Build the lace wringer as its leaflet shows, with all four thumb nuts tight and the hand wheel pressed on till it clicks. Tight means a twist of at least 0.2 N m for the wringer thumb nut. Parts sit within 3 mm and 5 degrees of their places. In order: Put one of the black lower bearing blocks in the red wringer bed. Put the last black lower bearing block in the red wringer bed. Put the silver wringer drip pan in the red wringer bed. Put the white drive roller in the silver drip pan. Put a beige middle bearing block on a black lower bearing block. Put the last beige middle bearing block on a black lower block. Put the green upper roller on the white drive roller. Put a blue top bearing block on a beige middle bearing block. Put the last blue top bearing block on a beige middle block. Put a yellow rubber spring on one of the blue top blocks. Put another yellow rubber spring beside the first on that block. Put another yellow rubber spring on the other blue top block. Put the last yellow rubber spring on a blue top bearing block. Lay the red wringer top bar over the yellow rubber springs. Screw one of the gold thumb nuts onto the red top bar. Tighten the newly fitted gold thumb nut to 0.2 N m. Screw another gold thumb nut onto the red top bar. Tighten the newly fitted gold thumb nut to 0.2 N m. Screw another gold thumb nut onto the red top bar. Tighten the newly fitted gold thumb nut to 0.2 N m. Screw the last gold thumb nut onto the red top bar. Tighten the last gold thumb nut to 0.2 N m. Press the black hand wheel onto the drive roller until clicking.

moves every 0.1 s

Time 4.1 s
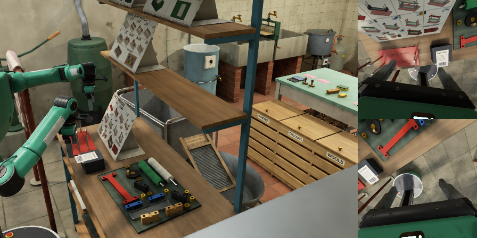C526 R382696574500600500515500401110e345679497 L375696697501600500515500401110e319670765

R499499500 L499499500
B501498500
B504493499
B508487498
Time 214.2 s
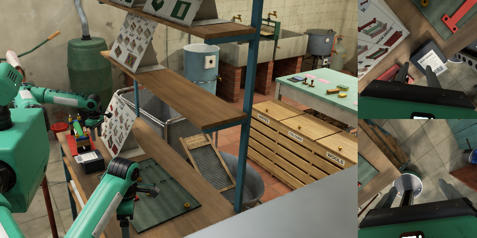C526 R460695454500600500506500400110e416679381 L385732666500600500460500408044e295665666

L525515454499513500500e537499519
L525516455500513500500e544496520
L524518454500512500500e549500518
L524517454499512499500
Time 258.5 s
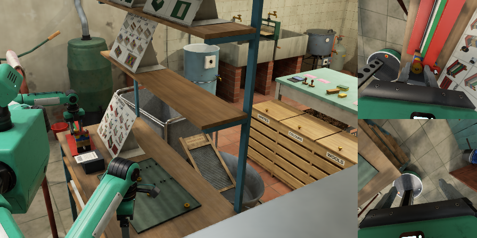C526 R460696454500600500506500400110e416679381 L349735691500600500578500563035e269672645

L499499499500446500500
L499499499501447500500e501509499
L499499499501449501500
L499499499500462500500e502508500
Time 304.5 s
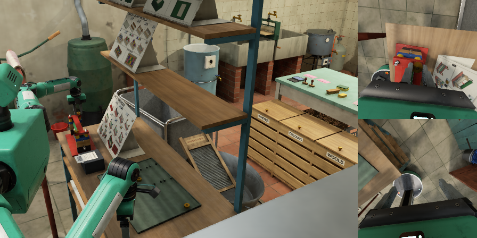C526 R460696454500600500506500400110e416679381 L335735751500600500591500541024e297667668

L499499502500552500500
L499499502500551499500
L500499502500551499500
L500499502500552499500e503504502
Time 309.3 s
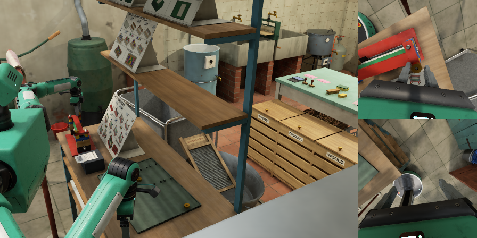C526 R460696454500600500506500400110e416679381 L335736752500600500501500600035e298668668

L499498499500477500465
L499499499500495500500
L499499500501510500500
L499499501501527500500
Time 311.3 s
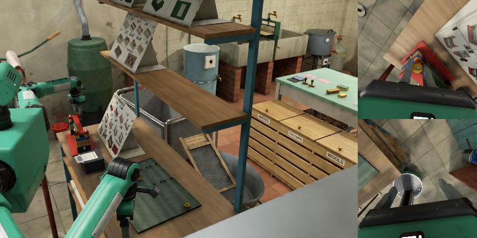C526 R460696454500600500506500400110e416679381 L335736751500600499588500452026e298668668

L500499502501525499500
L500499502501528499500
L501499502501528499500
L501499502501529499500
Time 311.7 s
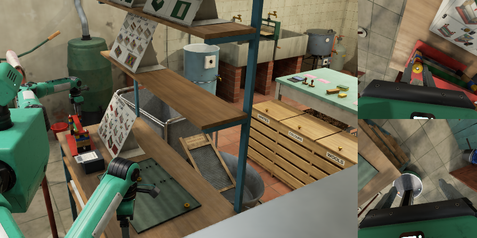C526 R460696454500600500506500400110e416679381 L335736751500600499563500422026e298667668

L501499502501529499500e501504501
L500499502501529499500
L500499501501529499500
L499499500501528500500
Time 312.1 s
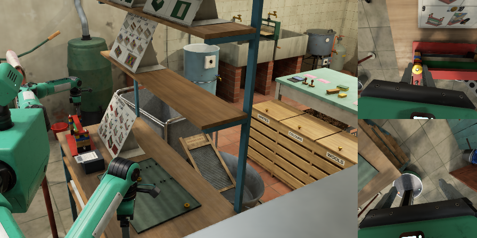C526 R460696454500600500506500400110e416679381 L335736752500600500524500403024e298668668

L498499501501529500500
L498499501500529500500
L498499501500529500500
L498499501500529499500
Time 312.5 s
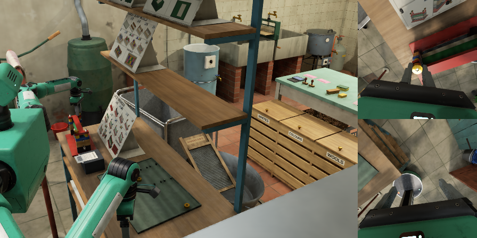C526 R460696454500600500506500400110e416679381 L335736751500600500481500402024e298668668

L498499501500529499500
L498499502501529500500
L498499502501529500500
L498499502501529500500
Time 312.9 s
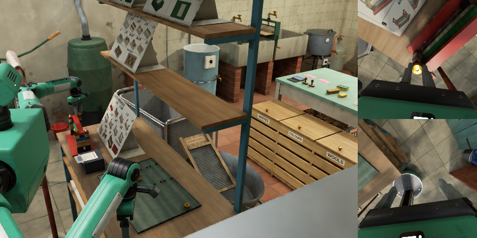C526 R460696454500600500506500400110e416679381 L335736751500600499442500418024e298668668

L498499502501527500500
L498499502501521500500
L499499502501514500500
L499499503501511500500
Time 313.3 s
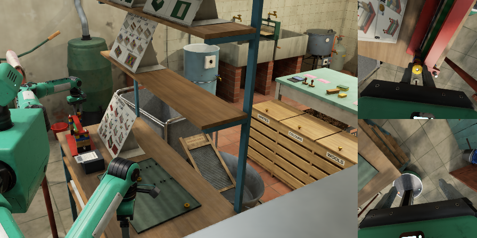C526 R460696454500600500506500400110e416679381 L335736751500600500420500439024e297668668

L499499503501511500500
L499499503501511500500
L499499503501510500500
L499499503501510499500
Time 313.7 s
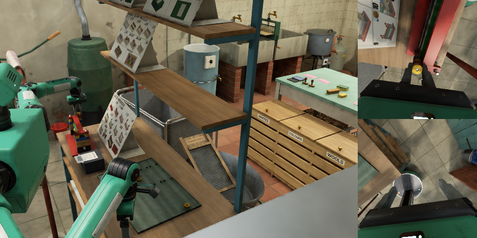C526 R460696454500600500506500400110e416679381 L335736751500600500412500452024e298668668

L499499503501511499500e500504500
L499499503501511500500
L499499503501510500500
L499499503501510500500
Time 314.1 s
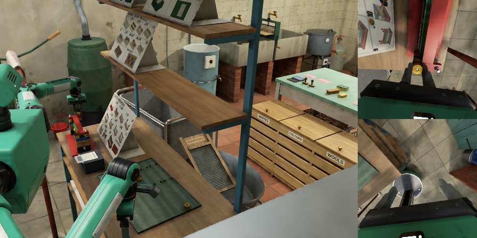C526 R460696454500600500506500400110e416679381 L335736751500600499406500465024e297669668

L499499503501511500500
L499499503501511500500
L499499503501510500500
L499499503501510500500
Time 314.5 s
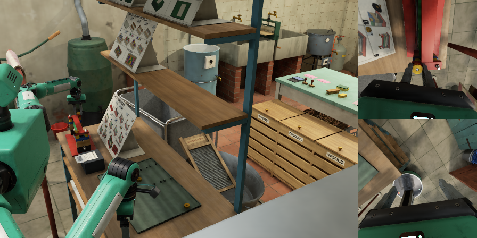C526 R460696454500600500506500400110e416679381 L335736751500600499402500478024e297669668

L499499503501511500500
L500499503501511500500
L500499503501512499500
L500498503501518499500
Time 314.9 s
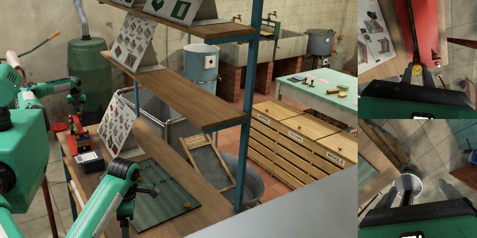C526 R460696454500600500506500400110e416679381 L335736751500600499400500494024e297668668

L500498503501523500500
L500498503501517500500
hold
hold
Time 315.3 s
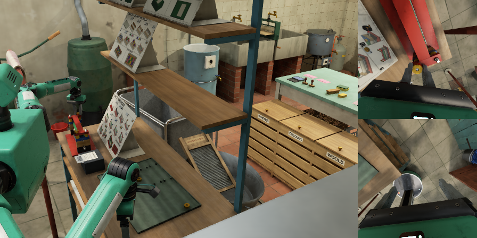C526 R460696454500600500506500400110e416679381 L335736751500600499401500515024e297668668

L500498503501507499500
L500498503501511499500
hold
hold
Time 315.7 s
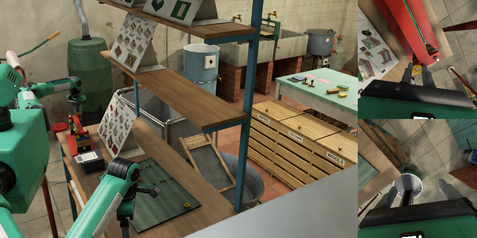C526 R460696454500600500506500400110e416679381 L335736751500600499403500523024e298668668

hold
L499500500500500500500
hold
hold
hold
L499499499
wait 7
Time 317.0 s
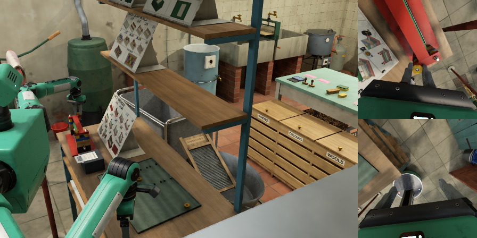C526 R460696454500600500506500400110e416679381 L335736751500600499403500523024e297668668

L500499501501496500514
L500498502501488500511
L500499502501470500500
L500499500501454500500
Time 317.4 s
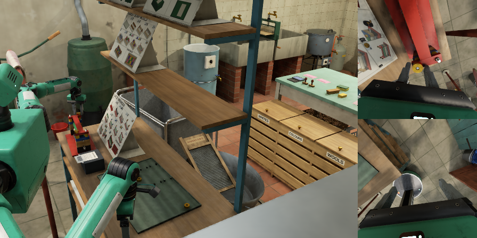C526 R460696454500600500506500400110e416679381 L335736752500600500400500509035e298668668

L499498499501448500500
L499498498500448500500
L499499498500447500500
L499499499500447500500e501501500
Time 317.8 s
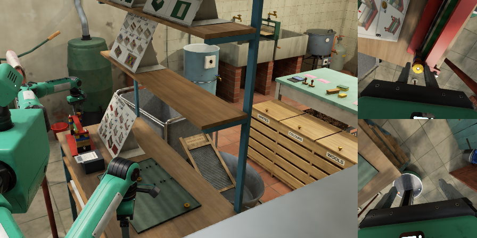C526 R460696454500600500506500400110e416679381 L335736752500600500431500428035e298667668

L499499499500446500500
L499499499500446500500
L499498498500447500500
L499498498500447500500
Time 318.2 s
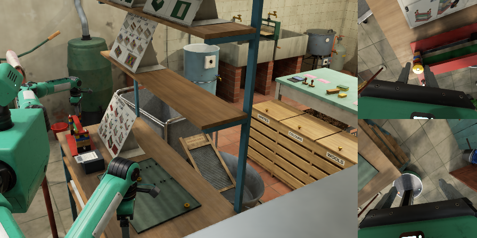C526 R460696454500600500506500400110e416679381 L335736752500600500506500400035e298667668

L499499499500447500500e500503499
L499499499500450500500
L499499499500462500500
L499499499500476500500
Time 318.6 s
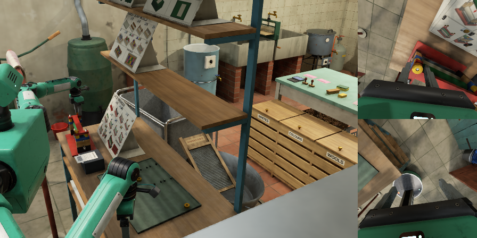C526 R460695454500600500506500400110e416680381 L335736752500600500571500429035e297667668

L499498499500489500500
L499498499
hold
L499499499500500500465
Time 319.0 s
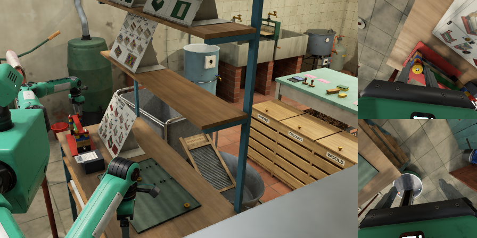C526 R460696454500600500506500400110e416680381 L335736752500600500577500436035e298667668

hold
hold
hold
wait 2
L499499499501512500500
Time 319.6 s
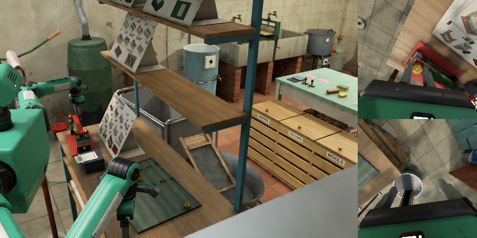C526 R460696454500600500506500400110e416680381 L335736752500600500577499437026e298667668

L499499499501524500500
L499499499500528500500
L499499499500527500500
L498499499500520500500
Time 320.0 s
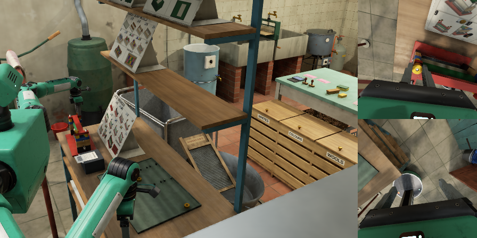C526 R460696454500600500506500400110e416680381 L335736752500600500548500412024e297667668

L498499499500514500500
L498499499500511500500
L499499499500500500500
hold
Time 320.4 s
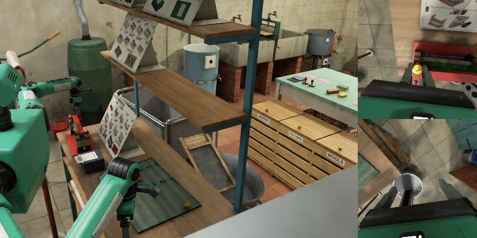C526 R460696454500600500506500400110e416680381 L335736752500600500537500407024e297667668

hold
hold
hold
L499499499500500500500
L499499499500504500500
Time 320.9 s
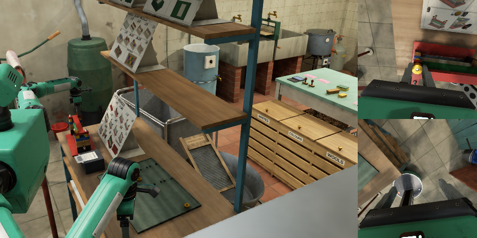C526 R460696454500600500506500400110e416680381 L335736752500600500537500407024e297667668

L499499499500508500500
L499499499500507500500
hold
hold
